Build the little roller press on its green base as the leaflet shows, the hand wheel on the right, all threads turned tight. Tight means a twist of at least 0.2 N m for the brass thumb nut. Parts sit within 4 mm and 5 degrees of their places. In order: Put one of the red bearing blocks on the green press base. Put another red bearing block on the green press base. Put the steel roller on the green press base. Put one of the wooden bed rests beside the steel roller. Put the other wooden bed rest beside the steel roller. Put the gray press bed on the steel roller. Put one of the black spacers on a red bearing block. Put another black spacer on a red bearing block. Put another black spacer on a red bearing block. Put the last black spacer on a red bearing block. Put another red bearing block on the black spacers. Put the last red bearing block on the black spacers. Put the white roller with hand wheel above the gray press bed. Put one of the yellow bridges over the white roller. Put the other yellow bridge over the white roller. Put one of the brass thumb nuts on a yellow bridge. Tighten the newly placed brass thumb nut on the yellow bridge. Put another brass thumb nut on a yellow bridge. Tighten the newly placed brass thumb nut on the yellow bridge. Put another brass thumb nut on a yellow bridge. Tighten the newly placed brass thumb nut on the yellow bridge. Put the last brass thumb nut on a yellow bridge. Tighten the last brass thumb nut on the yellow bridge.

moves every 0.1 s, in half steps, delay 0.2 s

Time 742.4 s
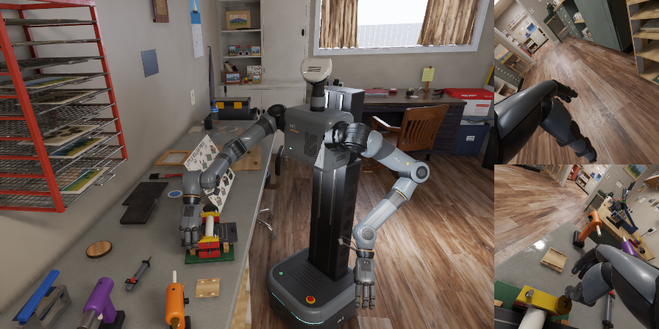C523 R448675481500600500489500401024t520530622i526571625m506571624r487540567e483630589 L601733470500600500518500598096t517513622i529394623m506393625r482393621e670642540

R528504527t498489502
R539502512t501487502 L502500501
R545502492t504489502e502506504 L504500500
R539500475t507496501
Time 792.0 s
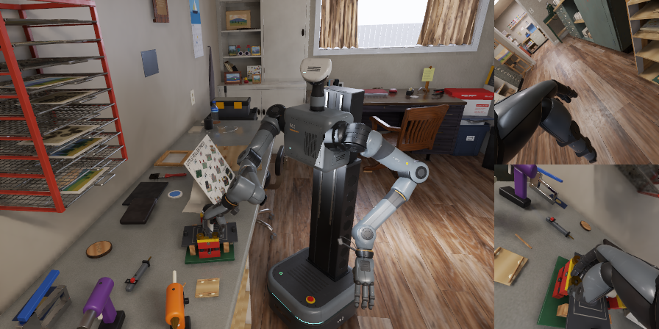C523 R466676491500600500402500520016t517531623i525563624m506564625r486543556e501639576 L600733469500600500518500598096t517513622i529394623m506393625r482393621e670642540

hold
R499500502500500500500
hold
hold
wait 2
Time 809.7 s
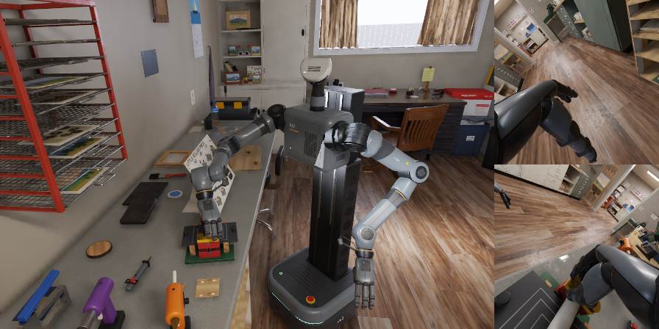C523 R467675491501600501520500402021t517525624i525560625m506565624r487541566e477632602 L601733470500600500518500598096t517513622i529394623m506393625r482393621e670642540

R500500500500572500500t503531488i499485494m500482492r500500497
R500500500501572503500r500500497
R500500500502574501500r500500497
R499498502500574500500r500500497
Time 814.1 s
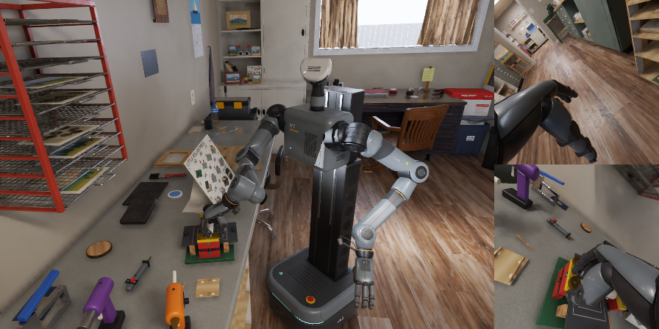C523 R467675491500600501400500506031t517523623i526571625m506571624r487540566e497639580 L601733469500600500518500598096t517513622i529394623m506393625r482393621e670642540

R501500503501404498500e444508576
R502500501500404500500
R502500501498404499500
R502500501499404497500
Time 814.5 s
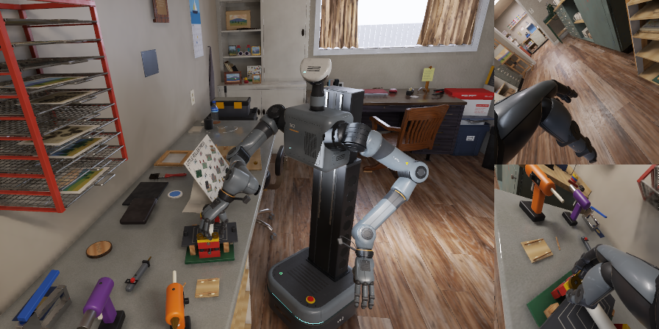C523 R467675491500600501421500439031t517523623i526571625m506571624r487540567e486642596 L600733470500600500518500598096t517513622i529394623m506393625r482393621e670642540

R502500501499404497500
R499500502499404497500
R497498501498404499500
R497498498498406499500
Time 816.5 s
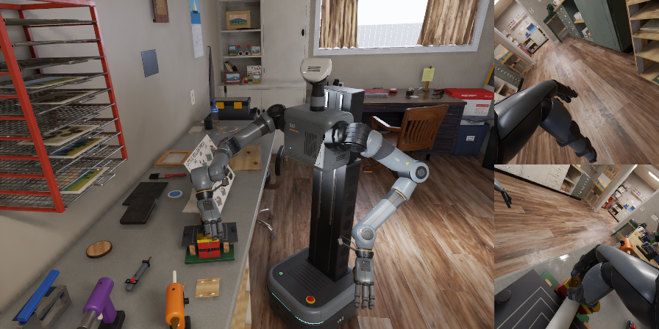C523 R467675492500600501515501401018t516529623i525563624m506563624r487540564e477632601 L600733470500600500518500598096t517513622i529394623m506393625r482393621e670642540

R501498498500572500500r500500497
R500498500499574502500r500500497
R498498499499574502500t504526490i499488495m500486494r500500497
R497498501499574502500t504528489i499487495m500485493r500500497
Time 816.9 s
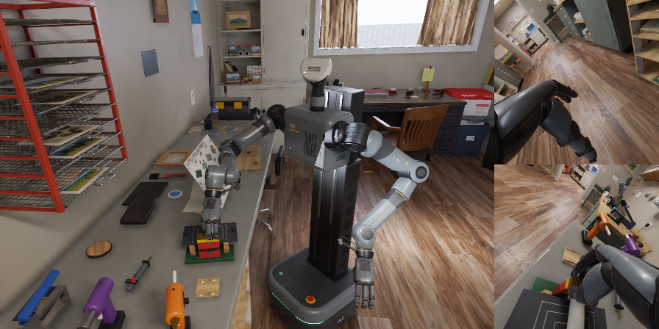C523 R467675491500600501468501405016t516530622i525561624m506564625r487540561e479637604 L601733470500600500518500598096t517513622i529394623m506393625r482393621e670642540

R497498501500574500500t504526491i499488496m500486494
R496498502500574500500t504521493i499491497m500488495r500501498
R496498502499574502500t505524491i499490496m500486494
R495498504499574502500t506527489i499488495m500484493r500501499
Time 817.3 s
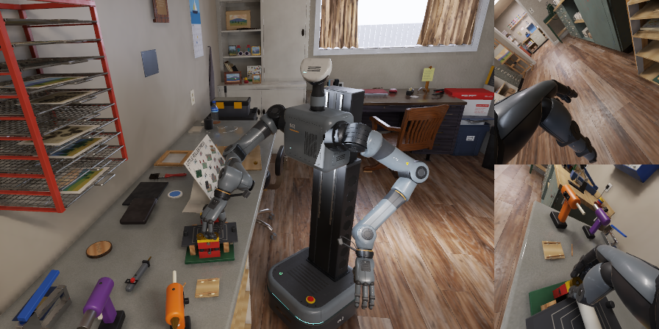C523 R467676491500600500418500442016t514531622i525561624m506566625r487541558e485642597 L601733469500600500518500598096t517513622i529394623m506393625r482393621e670642540

R495498504502574501500t506528489i499487495m500483493r500501499
R501498503500500500500r500501499
Rr500501499
R499498506i499489496
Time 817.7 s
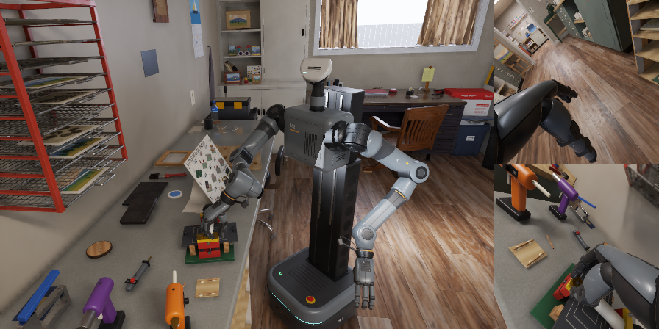C523 R467676490500600500406500466015t513531622i525559623m506566625r487542557e490642590 L601733469500600500518500598096t517513622i529394623m506393625r482393621e670642540

hold
R501498503 L503500499
hold
R498498503500514500500
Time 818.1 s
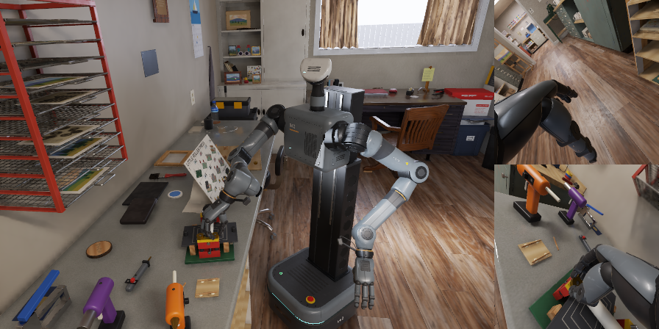C523 R467676491500600499408499460015t514531622i525561624m506566625r486543556e489643591 L601733469500600500518500598096t517513622i529394623m506393625r482393621e670642540

R499498502500536500500
R499498502501550498500e525488459
R498498503501556498500
R499498506500546500500t510527489m500481492
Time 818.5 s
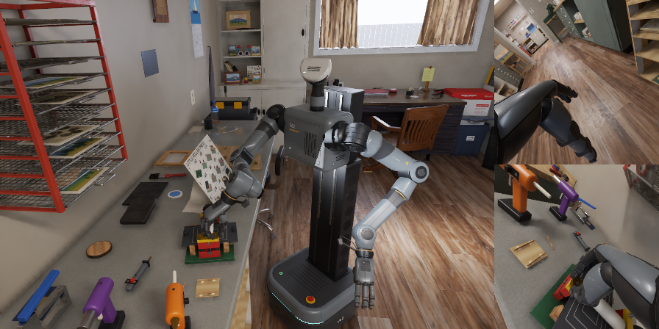C523 R467676490500600499402500482015t511531622i525559624m506567625r486543556e493642586 L601733469500600500518500598096t517513622i529394623m506393625r482393621e670642540

R500498507500530500500
R501498503500494500500
hold
Rt513528489i499491496
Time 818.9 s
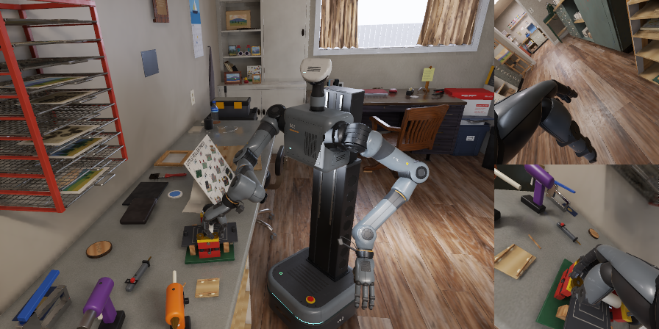C523 R467676490499600499400499499015t510531622i525559623m506567625r486543556e496641581 L601733469500600500518500598096t517513622i529394623m506393625r482393621e670642540

hold
hold
Rt509520493i499493497m500486494
Rt502506499i500498500m500496499
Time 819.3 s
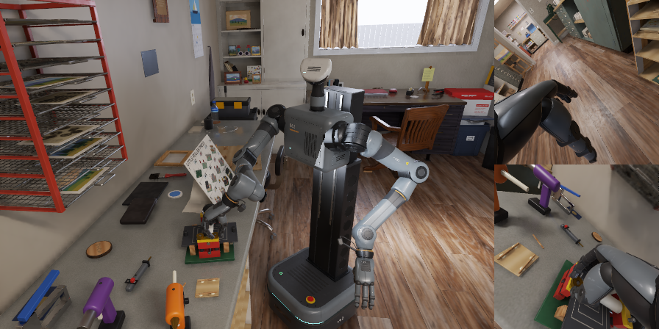C523 R467676490499600499400499496016t511531622i525560623m506568625r486543556e496641582 L601733469500600500518500598096t517513622i529394623m506393625r482393621e670642540

Rt500499500i500501500m500501500
Rt500499500i500501500m500501500
Rt501499500i500502500m500501500
Rt501498500i500502500m500502500
Rt502493500i501507500m500506499r500499502
R499496502t504490500i501512500m500507499r500499505
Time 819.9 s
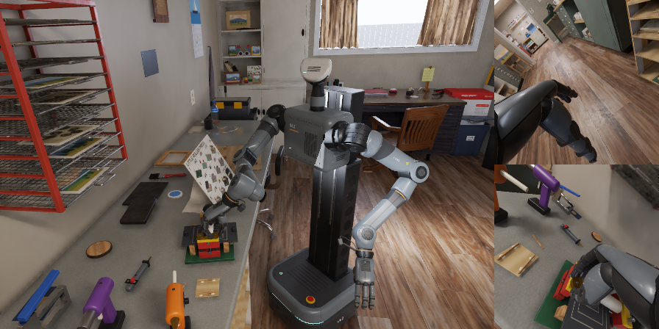C523 R467675490499600499400499497021t511528623i525562624m506570626r486543556e496641582 L601733469500600500518500598096t517513622i529394623m506393625r482393621e670642540

R491472504t504493500i501513500m500503499r500498506
R478446510t503496501i501507501r500498506e471472506
R450434528t502499501i500501501r500499505e440452525
R425434546m500499500r500500504e433454544
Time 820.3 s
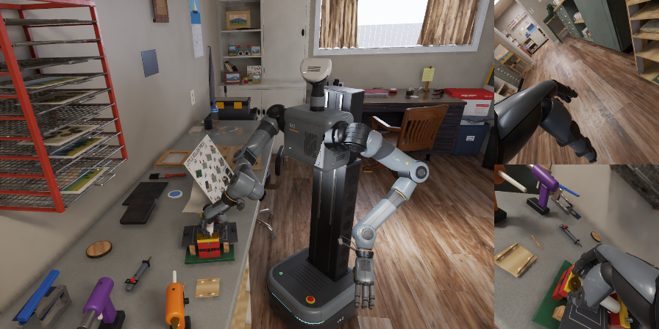C523 R465671491499600499400499497039t515520623i526575624m506575625r487541562e493638583 L601733469500600500518500598096t517513622i529394623m506393625r482393621e670642540

R415438563501498498500e442468553
R413442573
R416446580503498499500
R421452588
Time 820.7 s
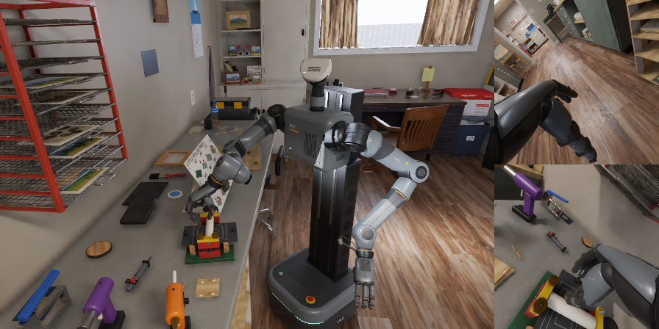C523 R449657502500600499400500496038t516519624i526574625m506574625r487540566e480631594 L601733470500600500518500598096t517513622i529394623m506393625r482393621e670642540

R424456594502498501500
R426458598e469488582
R431462601503498499500
R438466605503498499500
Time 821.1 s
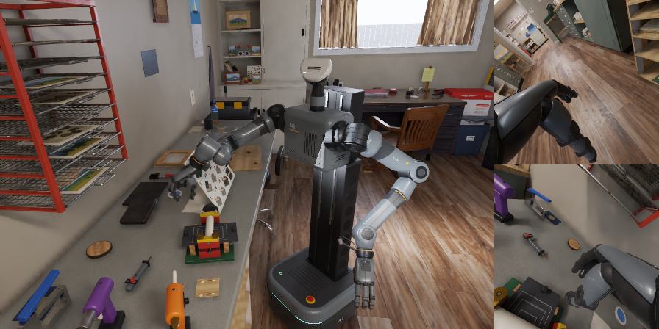C523 R432646522499600500400499494038t516519624i526574625m506574625r487540566e472629611 L601733469500600500518500598096t517513622i529394623m506393625r482393621e670642540

R442468610502498501500
R446470612502498501500
R451474615503498499500e499486591
R454478617501498498500
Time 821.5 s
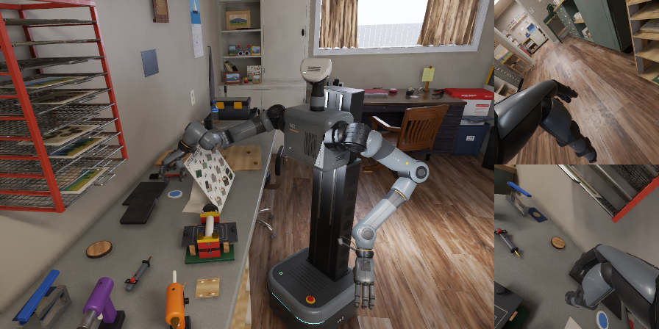C523 R419639546499600501400499492038t516519624i526574625m506574625r487540566e470628630 L601733469500600500518500598096t517513622i529394623m506393625r482393621e670642540

R459480620
R464484624503502499500
R471486625503506499500
R475488625502508501500
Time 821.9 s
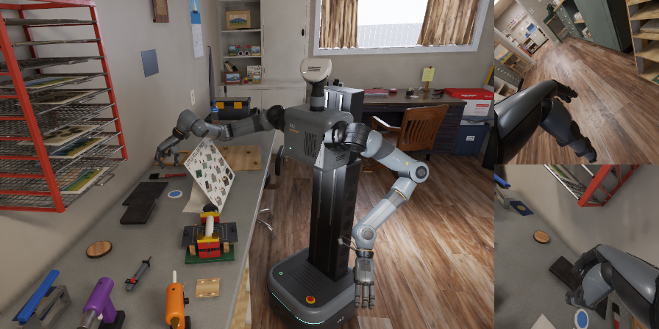C523 R410634573499600501400499491038t516519624i526574625m506574625r487540566e473625650 L601733470500600500518500598096t517513622i529394623m506393625r482393621e670642540

R479492626502510501500
R486494627502510501500
R492498629503510499500
R497500627501512498500
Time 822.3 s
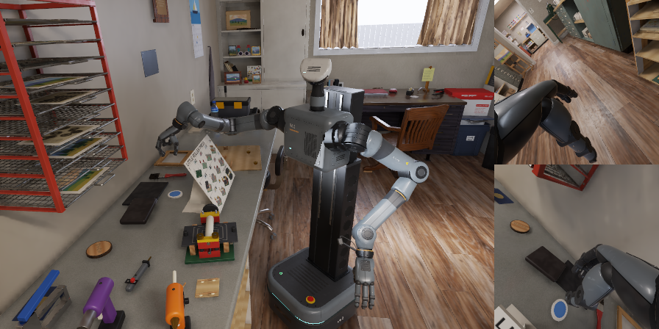C523 R405632601498600502400498497038t516519624i526574625m506574625r487540566e482623668 L601733470500600500518500598096t517513622i529394623m506393625r482393621e670642540

R502502628500512500500
R506506628502512501500
R513510628503512499500
R518512628503512499500
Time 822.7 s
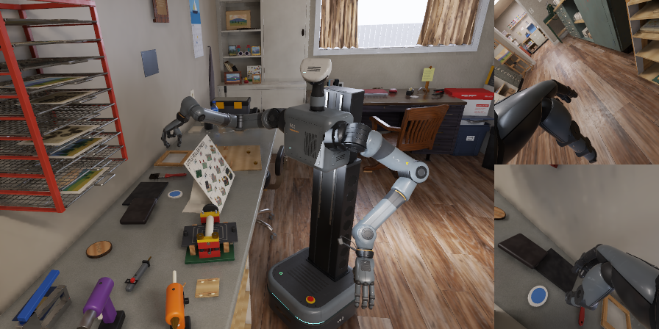C523 R406632629498600502400498505038t516519624i526574625m506574625r487540566e494625682 L601733470500600500518500598096t517513622i529394623m506393625r482393621e670642540

R525516628501512498500
R532520625501514498500
R535522622501514498500
R539524620501514498500
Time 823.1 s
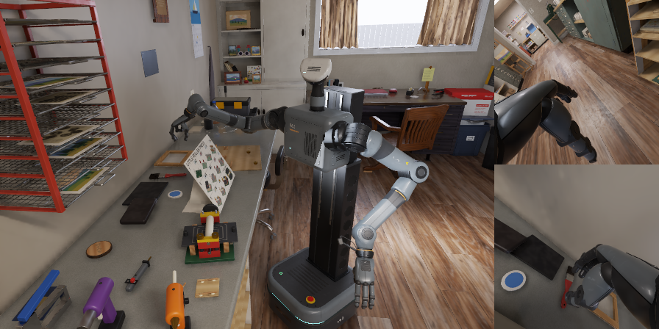C523 R411634657499600503401498513038t516519624i526574625m506574625r487540566e508633688 L601733470500600500518500598096t517513622i529394623m506393625r482393621e670642540

R546528617500514500500
R551530616500514500500
R556532612501514498500e569524509
R560534609501512498500e570520508
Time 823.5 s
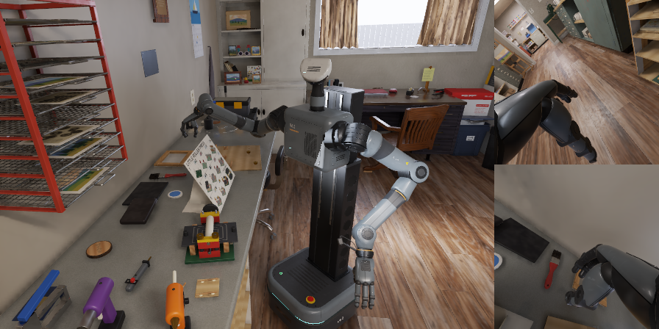C523 R420639683498600502403498524038t517519624i526574625m506574625r487540566e522641691 L601733470500600500518500598096t517513622i529394623m506393625r482393621e670642540

R565536605501514498500e569522502
R570538601500514500500e567522498
R574540597500514500500e567520494
R576540594498514499500
